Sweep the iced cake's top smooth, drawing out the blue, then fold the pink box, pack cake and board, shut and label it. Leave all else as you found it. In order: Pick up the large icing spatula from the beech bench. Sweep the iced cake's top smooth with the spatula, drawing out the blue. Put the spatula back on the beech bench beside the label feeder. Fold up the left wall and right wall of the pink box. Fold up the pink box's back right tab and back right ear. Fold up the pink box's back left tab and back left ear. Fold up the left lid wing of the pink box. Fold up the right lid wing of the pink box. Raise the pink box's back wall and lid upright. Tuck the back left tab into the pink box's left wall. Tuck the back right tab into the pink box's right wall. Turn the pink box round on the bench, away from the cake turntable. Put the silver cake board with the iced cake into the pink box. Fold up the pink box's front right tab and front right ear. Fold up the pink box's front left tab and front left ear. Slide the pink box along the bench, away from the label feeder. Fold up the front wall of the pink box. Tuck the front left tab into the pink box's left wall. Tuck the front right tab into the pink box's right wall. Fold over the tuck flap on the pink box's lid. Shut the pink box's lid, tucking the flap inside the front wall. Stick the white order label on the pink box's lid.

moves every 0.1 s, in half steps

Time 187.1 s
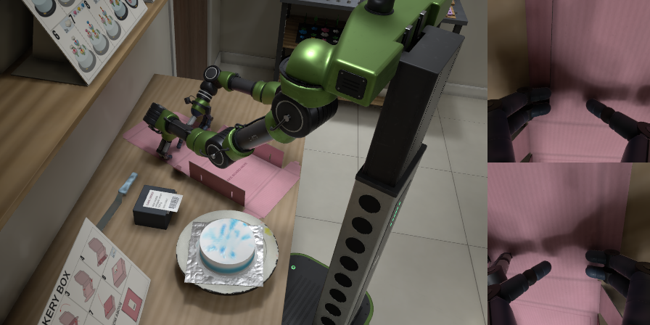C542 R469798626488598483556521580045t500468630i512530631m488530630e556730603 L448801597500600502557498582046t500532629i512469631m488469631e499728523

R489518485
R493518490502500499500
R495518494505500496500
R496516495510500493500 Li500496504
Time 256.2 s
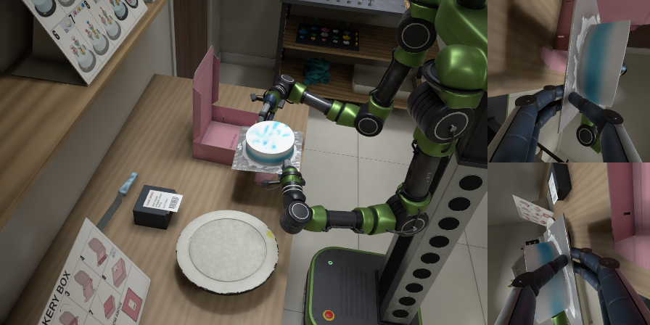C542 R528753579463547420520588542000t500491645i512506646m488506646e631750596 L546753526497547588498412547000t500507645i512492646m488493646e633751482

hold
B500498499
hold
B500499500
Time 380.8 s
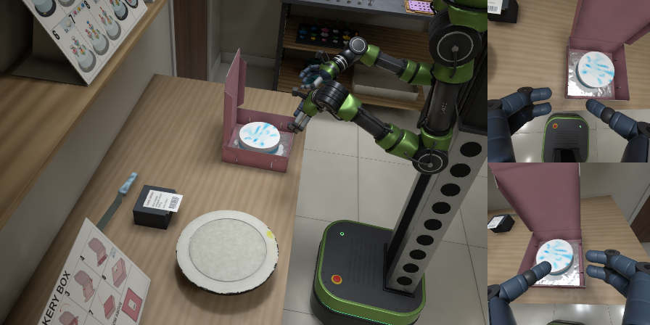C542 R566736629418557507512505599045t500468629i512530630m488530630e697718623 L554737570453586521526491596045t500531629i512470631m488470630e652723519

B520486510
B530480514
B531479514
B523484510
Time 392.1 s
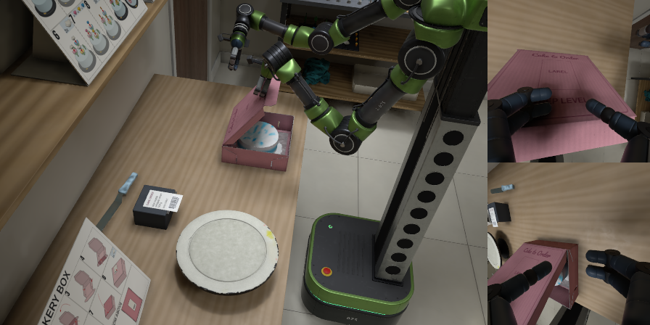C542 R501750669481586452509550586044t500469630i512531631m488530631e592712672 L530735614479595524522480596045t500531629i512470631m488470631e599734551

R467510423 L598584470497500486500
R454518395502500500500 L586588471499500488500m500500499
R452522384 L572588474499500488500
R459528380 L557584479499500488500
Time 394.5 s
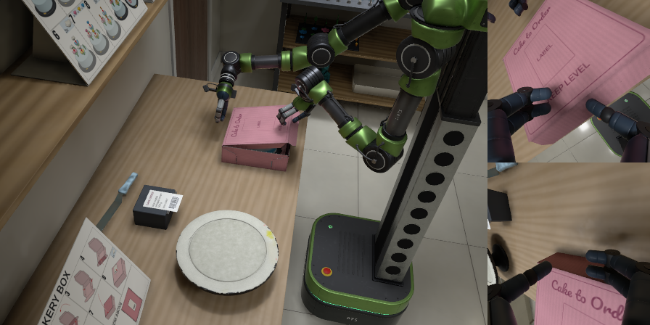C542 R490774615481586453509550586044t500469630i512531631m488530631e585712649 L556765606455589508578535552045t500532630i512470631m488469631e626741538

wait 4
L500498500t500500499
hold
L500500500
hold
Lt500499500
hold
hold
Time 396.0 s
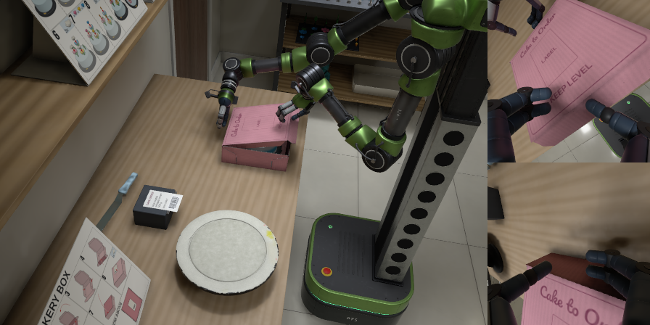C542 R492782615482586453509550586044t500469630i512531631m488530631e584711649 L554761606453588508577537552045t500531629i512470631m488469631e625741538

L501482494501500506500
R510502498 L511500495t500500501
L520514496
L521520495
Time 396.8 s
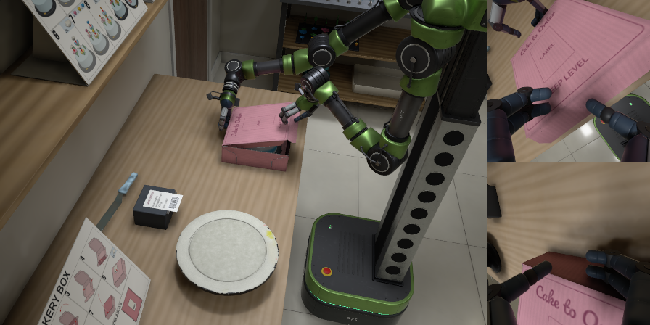C542 R493783615481586453509549586044t500469630i512531631m488530631e586713648 L557764605449586509576539552045t500532630i512470631m488469631e629741535

L500522500501500514500
L500522498501500516500
L498520500503500516500
L498520500503500516500
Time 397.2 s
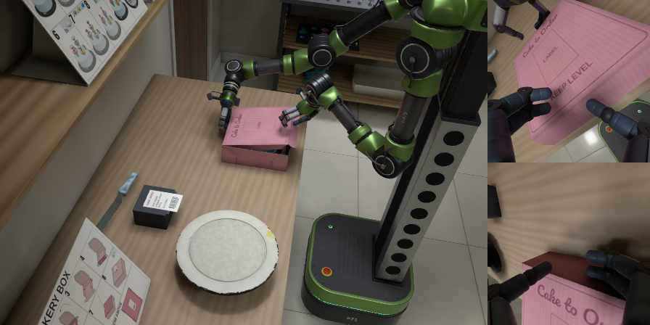C542 R493783615481586453509549586044t500469630i512531631m488530631e586713648 L556767605442581510572545553046t500532630i512470631m488469631e632741531

L496520501503500514500
L496518499503500514500
L496518501503500514500t500499499
L498516500503500512500
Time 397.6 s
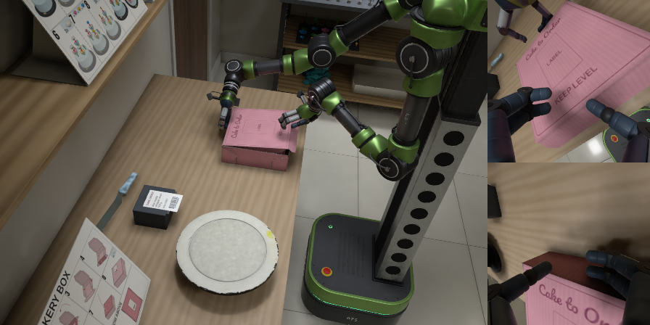C542 R493783615481586453509549586044t500469630i512531631m488530631e586713648 L555770605436576511568550554045t500532629i512470631m488469631e635741528

L500518500
L500518500501500504500
L500516500
L502514500t500500501
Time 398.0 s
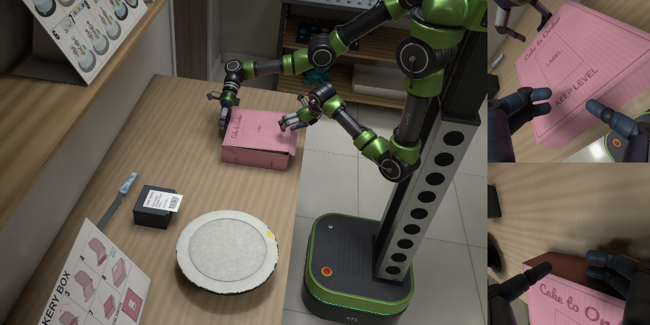C542 R493783615481586453509549586044t500469630i512531631m488530631e586713648 L555773606434575511567551554045t500531629i512470631m488469631e636740527

hold
hold
hold
hold
L504488499t500510510i500492509m500492509
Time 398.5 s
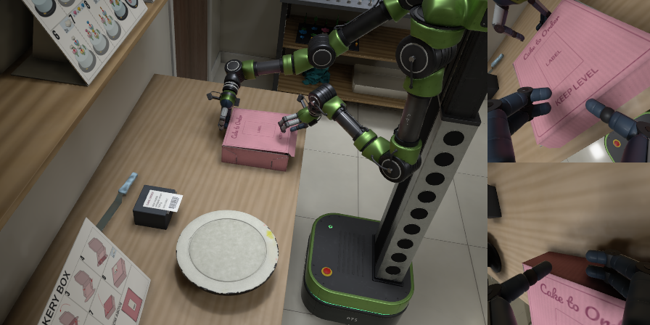C542 R493783615481586453509549586044t500469630i512531631m488530631e586713648 L555774605434575511567551554045t500531630i512469631m488469631e637740526

L506476499t500515518i500486516m500487516
L507466496500498492500t500515517m500488514
L508464492500496484500t500510511
L506462490501494477500t500508505i500498502m500498502
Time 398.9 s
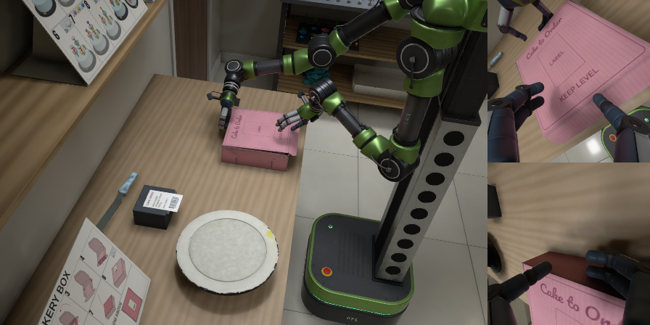C542 R493783615481586453509549586044t500469630i512531631m488530631e586713648 L556769605438578511569547555074t500547648i512455646m488455646e636741528

L506460490501494475500t500501500
L508458490501494475500t500499497
L508460490501494475500
L508460488500492473500
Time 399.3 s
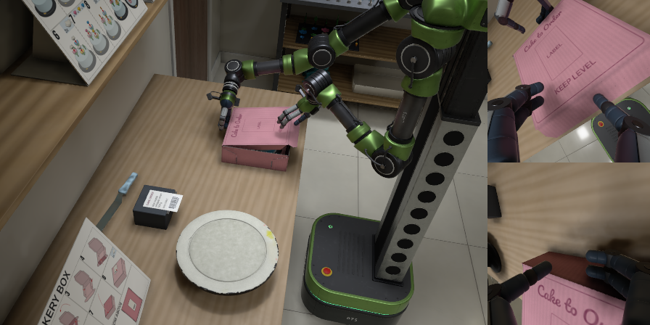C542 R493783615481586453509549586044t500469630i512531631m488530631e586713648 L557762603450586510573536558074t500546646i512455646m488455646e632741532

L508462488501494475500
L506472490500496482500
hold
hold
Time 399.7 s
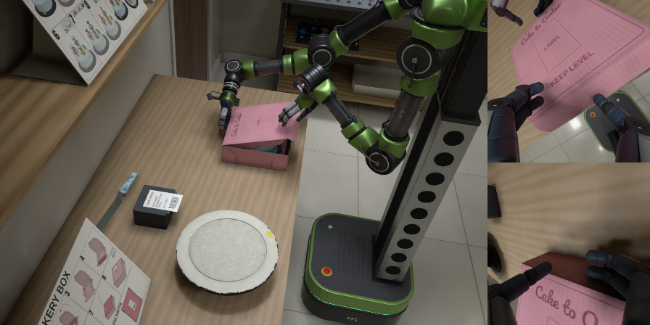C542 R493783615481586453509549586044t500469630i512531631m488530631e586713648 L558759602458591509575529559074t500546645i512455646m488455646e628741536

L502498500
hold
hold
L502504502500498502500
L504512501501498504500
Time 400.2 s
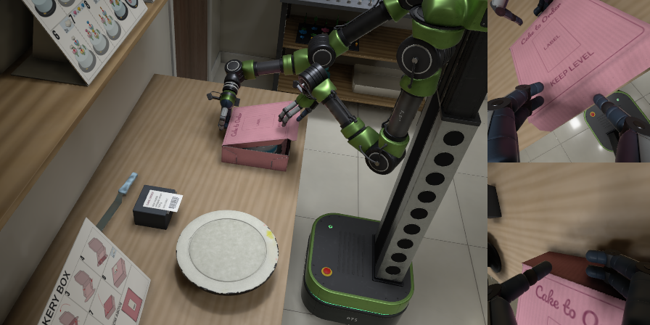C542 R493783615481586453509549586044t500469630i512531631m488530631e586713648 L558759602458591509575529560074t500546645i512455646m488455646e628741536

L504518499501498506500
L502522500501500506500
L500522500502500508500
L500524500502500508500
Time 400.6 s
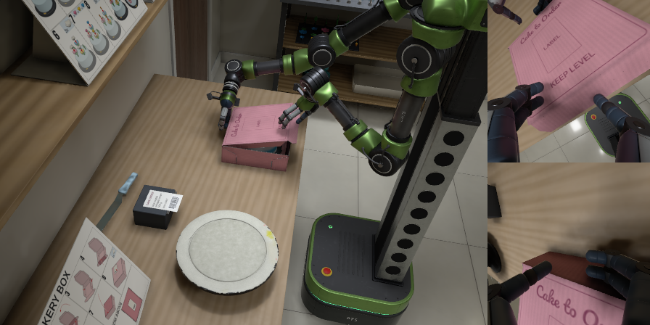C542 R493783615481586453509549586044t500469630i512531631m488530631e586713648 L558762602456589509574531560074t500546645i512455646m488455646e630741534

L498524498502500510500
L498522500503500512500
L496520501503500514500t500499500
L496518501503500514500
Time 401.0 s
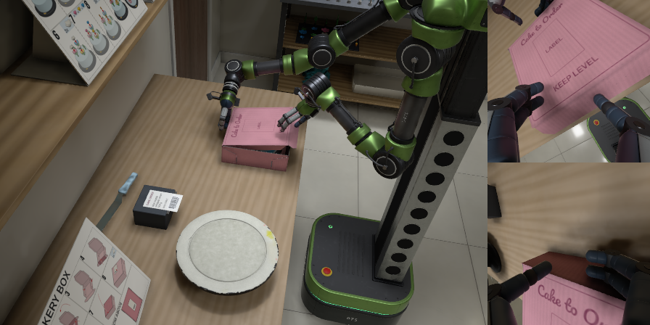C542 R493783615481586453509549586044t500469630i512531631m488530631e586713648 L558766602450586510572534561074t500546645i512455646m488455646e633741531

L494516501503500516500
L494514499503500516500
L494512501503500514500
L496512501503500512500
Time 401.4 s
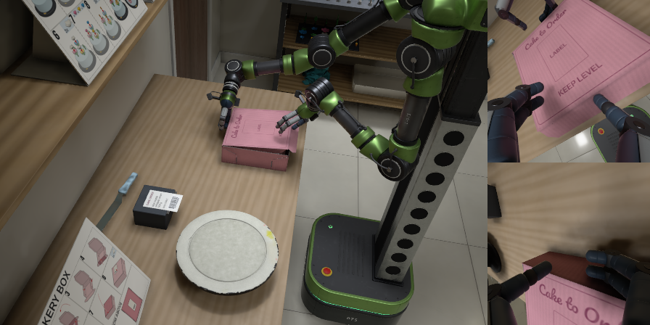C542 R493783615481586453509549586044t500469630i512531631m488530631e586713648 L556768602443582512569539561074t500546645i512455646m488455646e636741528

L496512501500500510500
L498510500
L498506500501500504500
hold
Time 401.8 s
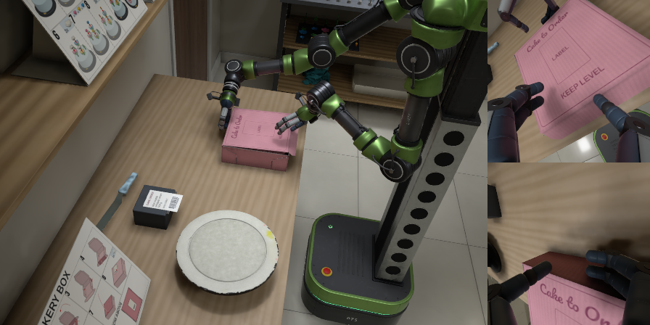C542 R493783615481586453509549586044t500469630i512531631m488530631e586713648 L555770602440579512567542561074t500546645i512455646m488455646e637740527

hold
hold
L503478493503486493500t500503500i500496500m500496500
L502456489505474487500t500513500i500488500m500488500
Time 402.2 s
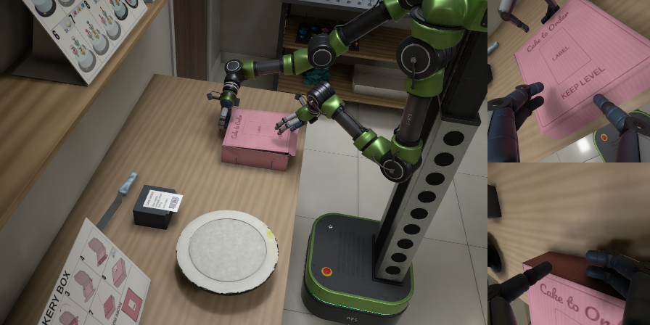C542 R493783615481586453509549586044t500469630i512531631m488530631e586713648 L555770602440579511566541563075t500546645i512455646m488455646e637740527

L501442494508464482500t500516500i500485500m500485500
L498440500510462479500
L497448505509460477500m500493500
L495454507509460477500t500502500
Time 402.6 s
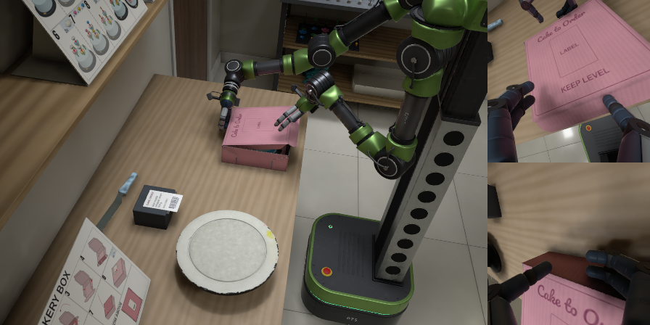C542 R493783615481586453509549586044t500469630i512531631m488530631e586713648 L555760601448585504555530578104t500561646i512440647m488440646e633741531

L497466507509458477500
L498476509510460479500i500499500
L500486508510460479500
L502496508510460479500
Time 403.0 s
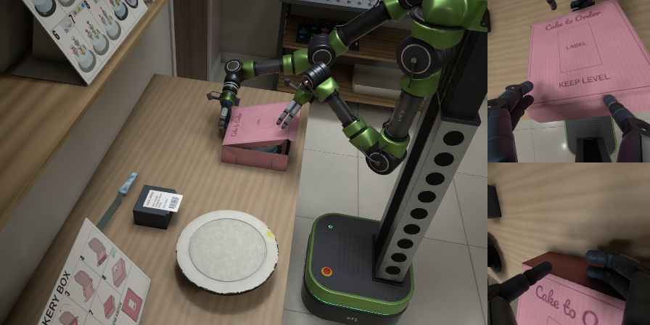C542 R493783615481586453509549586044t500469630i512531631m488530631e586713648 L554756603459591498538519590106t500562646i512439646m488439647e628741536

L504502509510460479500
L506504511510460479500
L511504512509460477500
L516504515509460477500
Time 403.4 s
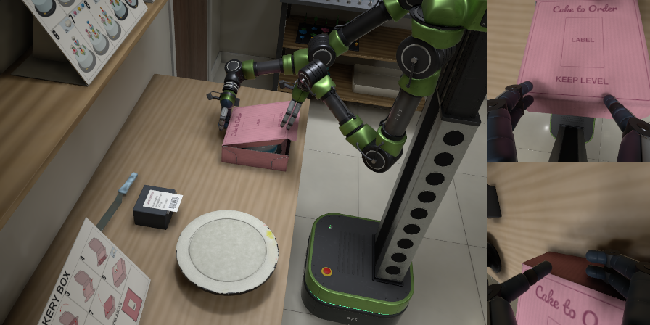C542 R493783615481586453509549586044t500469630i512531631m488530631e586713648 L555757604472596495518510598106t500562646i512439646m488439647e625741538

L520506518509460477500
L523504520510460479500
L523502520510460479500
L523502520510460479500
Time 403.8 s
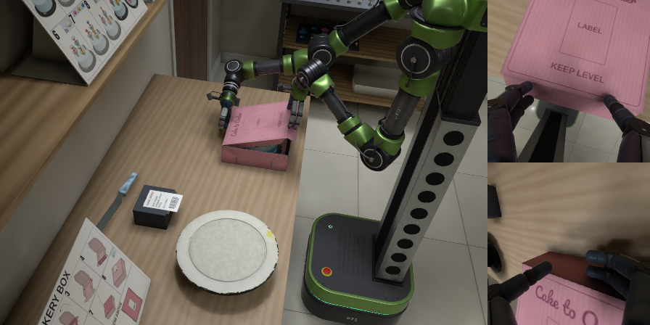C542 R493783615481586453509549586044t500469630i512531631m488530631e586713648 L559758607486599495495504600106t500562646i512439646m488439647e624741539

L523502522510460479500
L524502523510460479500
L524502523510460479500
L524502523510460479500
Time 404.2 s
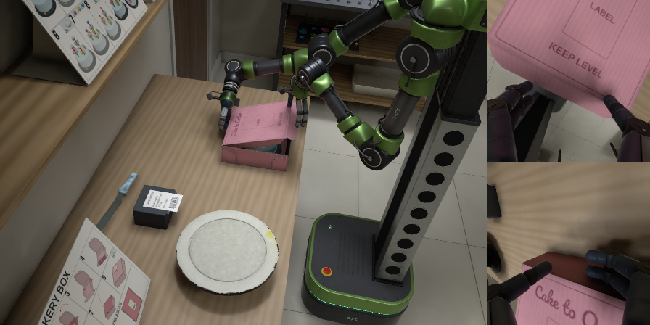C542 R493783615481586453509549586044t500469630i512531631m488530631e586713648 L563758611499600499473500596106t500562646i512439646m488439647e624741540

L521504522516466480500
L517506521522472481500
L511510514528482486500
L507514505530490489500
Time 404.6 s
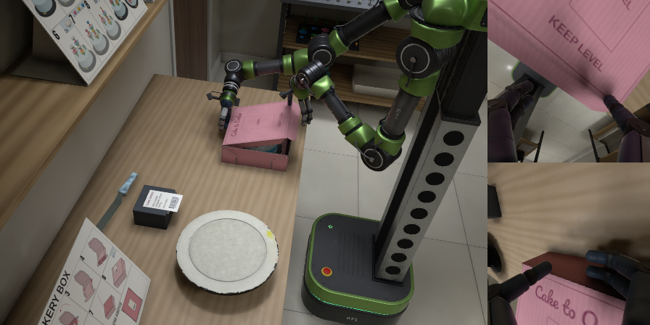C542 R493783615481586453509550586044t500469630i512531631m488530631e586713648 L566759615509599511456494590106t500562646i512439646m488439647e625741539

L504516499533496493500
L503516497533498493500
L504518499533498493500
L502516500531496493500
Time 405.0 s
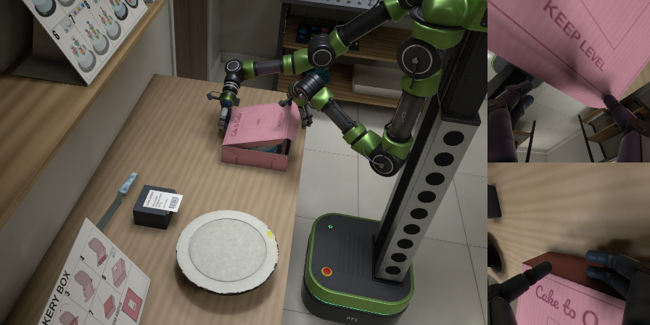C542 R493783615481586453509549586044t500469630i512531631m488530631e586713648 L566762616513595529454480586106t500562646i512439646m488439647e631741533

L502512500523496495500
hold
hold
hold
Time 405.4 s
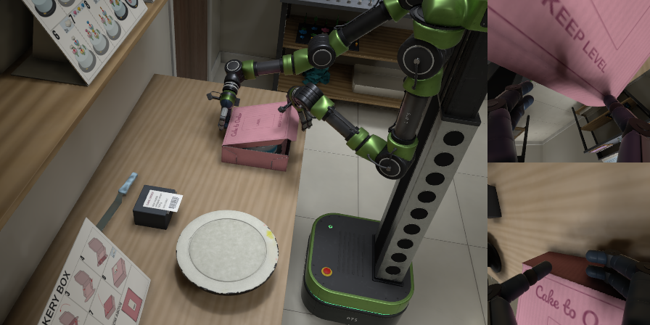C542 R493783615481586453509549586044t500469630i512531631m488530631e586713648 L566763616515591539452472583106t500562646i512439646m488439647e634741531

hold
L493502504496500501500
L485504507493500504500
L483508508495502503500
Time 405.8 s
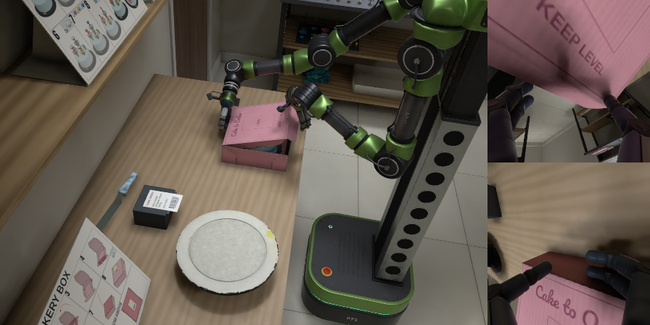C542 R493783615481586453509549586044t500469630i512531631m488530631e586713648 L565764617514592537452474584106t500562646i512439646m488439647e633741532

L485510505500504502500
L490512502506504501500
L491512498511504502500
L493514497511502502500
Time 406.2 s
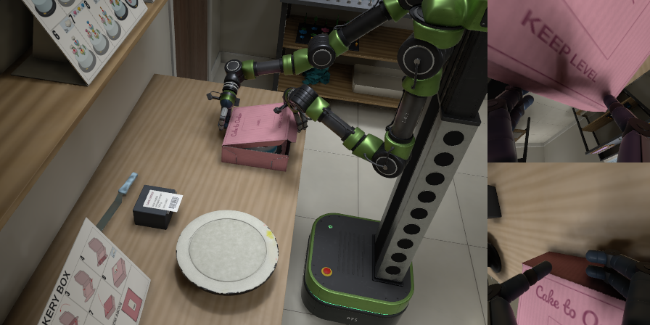C542 R493783615481586453509549586044t500469630i512531631m488530631e586713648 L563766617514591540454471584106t500562646i512439646m488439647e632741532

L491514498511502504500
L488514501507500505500
L486514501505498505500
L486512503501498506500
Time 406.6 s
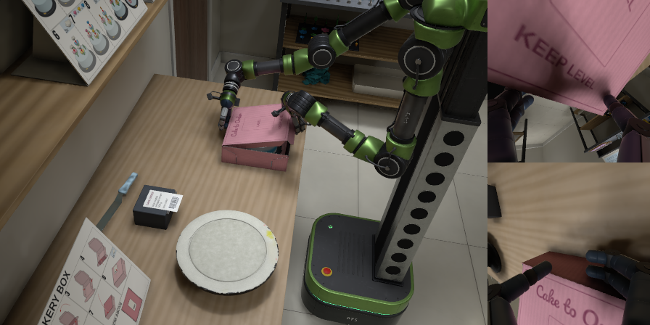C542 R493783615481586453509549586044t500469630i512531631m488530631e586713648 L561769617512589544454466582106t500562646i512438646m488439647e633741532

L486512503497498507500
L487510505492498510500
L489510505488498511500i500502501
L489508506486498509500t500499500
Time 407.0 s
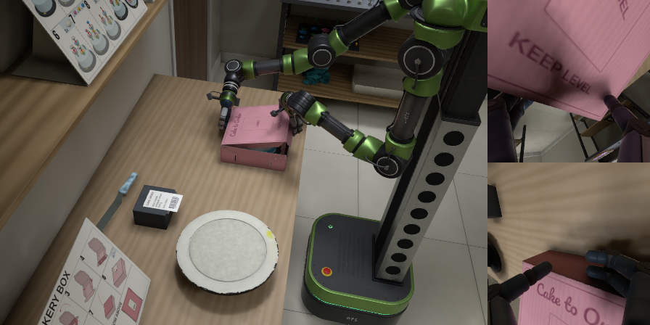C542 R493783615482586453509549587044t500469630i512531631m488530631e586713649 L558770618507591540455467583108t500563645i512436646m488439647e633741532

L491508506486498509500i500504501
L493506506487498507500i500505501
L497506503489500505500
Lt500498501i500506501
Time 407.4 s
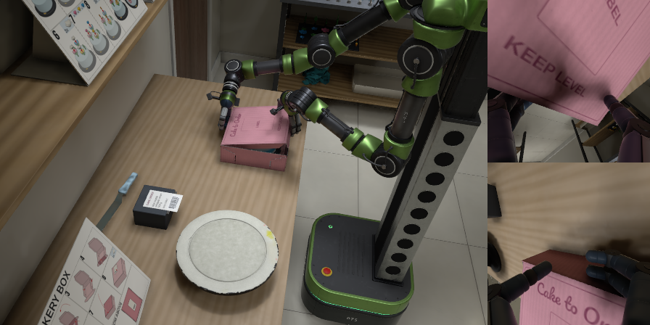C542 R493783615482586453508549587044t500469630i512531631m488530631e585712649 L557772618503594535455470584108t500563645i512437646m488439647e631741533

Li500506501
L500500502496500499500i500507501
hold
Li500507501
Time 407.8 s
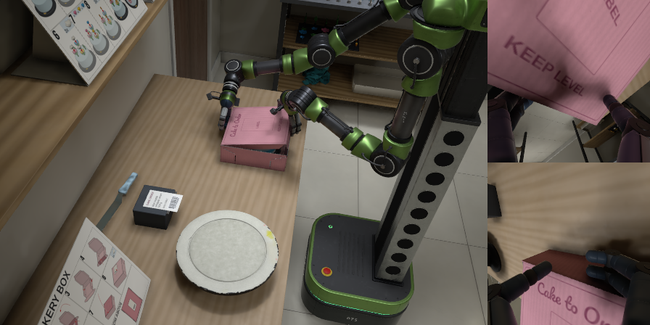C542 R493783615482586453508549587044t500469630i512531631m488530631e585712649 L557772619503594534455471585106t500562646i512438646m488439647e631741533

L500500500
Rm500500499 L500500500497500503500i500507501
L496500501493500508500t500499500
L497502503488500511500
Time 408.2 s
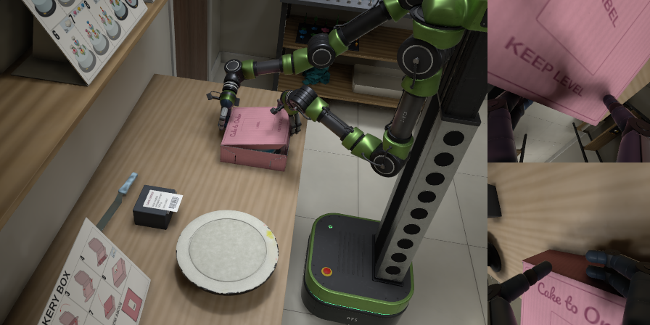C542 R493783615482586453508549587044t500469630i512531631m488530630e585712649 L557772619501595532455472585105t500562646i512440647m488439647e631741533

L497504505483500514500
L499508506478500513500
L501508506478502511500
Rm500500501 L504508507477502509500
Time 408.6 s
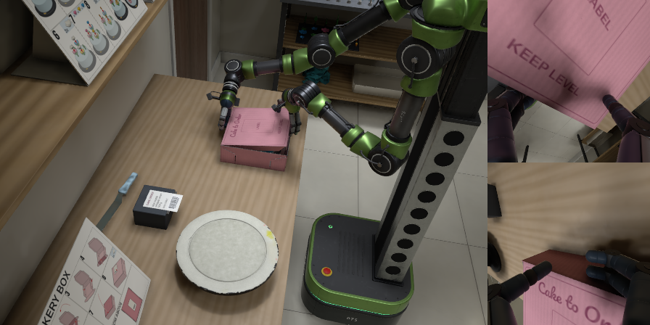C542 R493783615482586453508549587044t500469630i512531631m488530630e585712649 L556773619495598521457478588104t500561646i512440647m488439647e630741534

L505508505479502509500
L509508504480502504500
L515506503484504501500t500501500i500504500
L522506499487504499500
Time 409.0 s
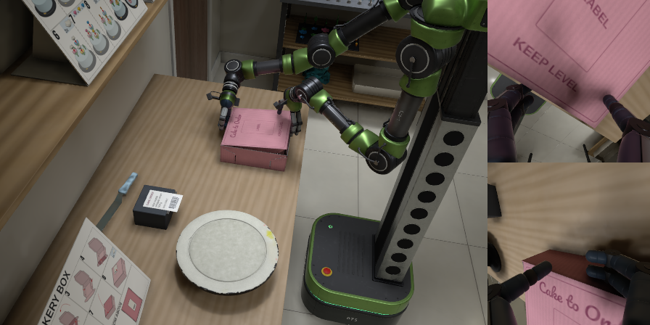C542 R493783615482586453508549587044t500469630i512531631m488531631e585712649 L558775619492599512458486590105t500562645i512441647m488439647e628741536

L530508497491502496500
L534510495492500493500i500501500
L530512496494500493500i500497500
L521512495i500496500
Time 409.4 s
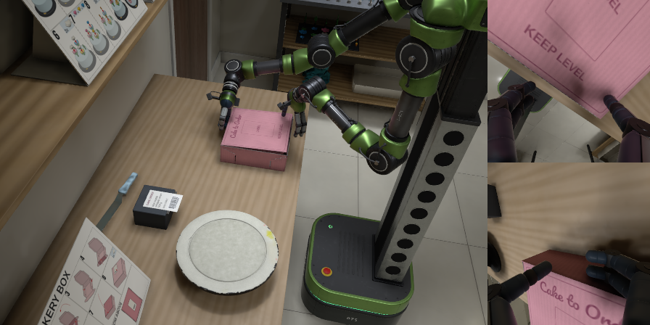C542 R493783615482586453508549587044t500469630i512531631m488530631e586713648 L562777619495600508458491590105t500562645i512442647m488439647e629741535

L514512497497502495500
L508510498
hold
L502490500500500498500
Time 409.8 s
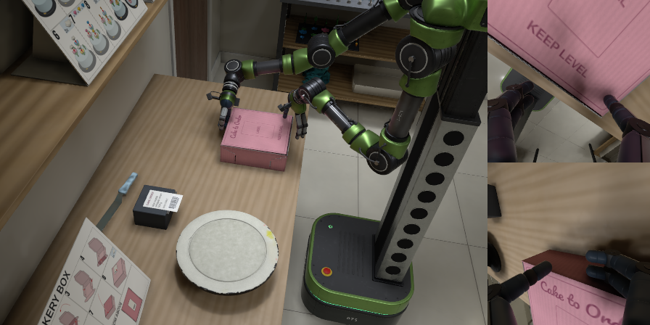C542 R493783615482586453508549587044t500469630i512531631m488530631e586713648 L563778619497600507458492591106t500562645i512440647m488439647e629741535

L502468500t500499500
L502460500
L502470500
hold
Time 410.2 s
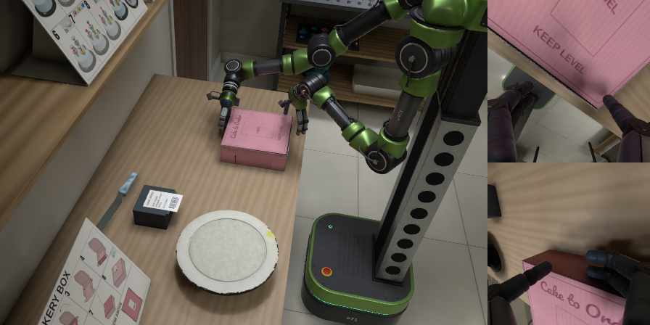C542 R493783615482586453508549587044t500469630i512531631m488530631e586713648 L563773619498600507458493591105t500561646i512440647m488439647e628741536

Lt500501500
hold
Rm500500499
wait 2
Li500499500
Lt500504500i500495500m500496500
L502498500t500508500i500491500m500491500
Rm500501501 Lt500509501i500491501m500492501
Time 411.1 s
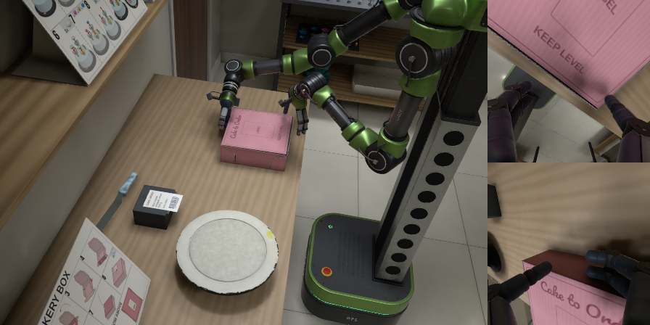C542 R493783615482586453508549587044t500469630i512531631m488530630e586713648 L563773619498600507458493591113t500566646i512435647m488435647e628741536

Lt500509500i500491500m500492500
Lm500495500
hold
hold
Rm500499500
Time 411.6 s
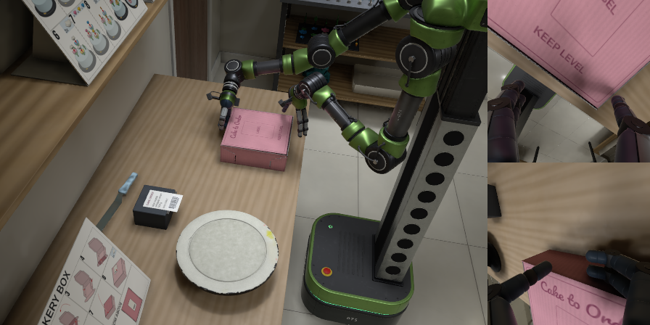C542 R493783615482586453508549587045t500469630i512531631m488531631e586713648 L563773619498600507458493591126t500575646i512426647m488426647e628741536

R498490500 L502488498t500492500i500508500m500509500
R490478502 L501468494t500488500i500512500m500512500
R485454505t500491509i500508509m500509510 L480462482495504507500t500489500m500511500
R486428511t500488515i500513516m500514516 L446476467488508519500t500489499i500510499m500510499
